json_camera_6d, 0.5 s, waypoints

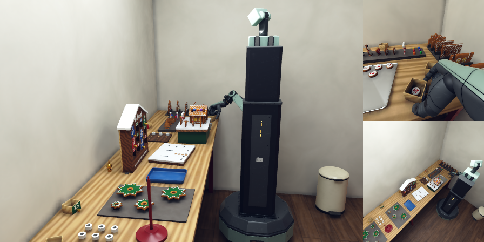R 267 -36 2742, -34 92 -19, -77 -16 61, 47, tips 20 11 149, 19 101 150, 8 53 89, -13 48 80. Base. Camera 1611, -2 -96 -28
{"arm": {"position": [0.267, -0.036, 2.742], "rotation": [-0.535, -0.359, -0.764, -0.773, -0.155, 0.615], "gripper": 0.047, "thumb": [0.020, 0.011, 0.149], "index": [0.019, 0.101, 0.150], "middle": [0.008, 0.053, 0.089], "ring": [-0.013, 0.048, 0.080]}, "base": [0.000, 0.000, 0.000]}

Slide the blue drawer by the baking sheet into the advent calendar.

{"arm": {"position": [0.267, -0.036, 2.742], "rotation": [-0.536, -0.359, -0.764, -0.773, -0.155, 0.615], "gripper": 0.030, "thumb": [0.020, 0.024, 0.149], "index": [0.019, 0.090, 0.150], "middle": [0.008, 0.052, 0.089], "ring": [-0.013, 0.048, 0.080]}, "base": [0.000, 0.000, 0.000]}
